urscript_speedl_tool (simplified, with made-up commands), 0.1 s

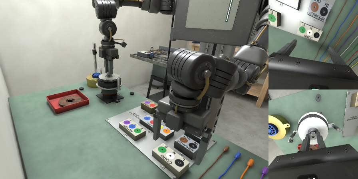R -123 245 788, 0 100 0, 66 0 -75, 23. L 118 294 317, 0 100 0, 74 0 -67, 110. Base. Camera 1253, 1 40 92, 100 -3 0

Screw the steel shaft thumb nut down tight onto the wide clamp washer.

right: speedl(in_tool([0.000, 0.000, 0.000, 0.00, 0.00, 0.00]), a=5)
right: rq_move(255)
left: speedl(in_tool([0.000, 0.000, 0.000, 0.00, 0.00, 0.00]), a=5)
left: rq_move(0)
set_base([0.000, 0.000, 0.00])
